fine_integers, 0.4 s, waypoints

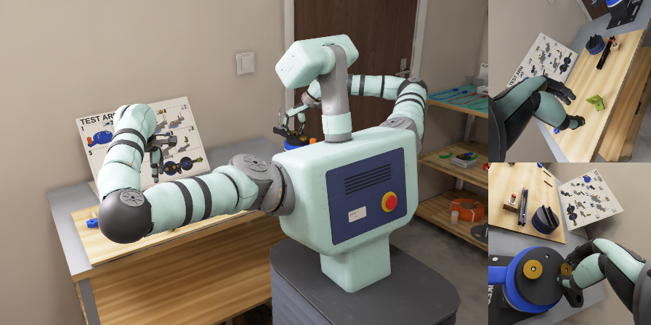R 539 -216 157, 1 0 -100, 65 76 0, 17, tips 14 24 104, 18 55 105, 3 54 104. L 341 359 229, 0 0 -100, -91 42 0, 32, tips 12 -17 105, 20 -62 106, 6 -62 105. Base. Camera -638 627 692, 80 -43 -41, -49 -87 -5
53934,-21604,15723,10783,29454,29,1743,1360,2448,10386,1811,5546,10469,332,5357,10433,34093,35917,22949,16837,-26482,44,3249,1229,-1660,10511,2029,-6172,10558,551,-6167,10542,0,0,0

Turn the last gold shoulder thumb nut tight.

53907,-21557,15675,7247,30487,-25,1880,1358,2347,10385,1798,5670,10474,327,5478,10430,34093,35953,22934,16836,-26479,52,3280,1245,-1586,10511,2026,-6175,10556,548,-6185,10545,19,10,6
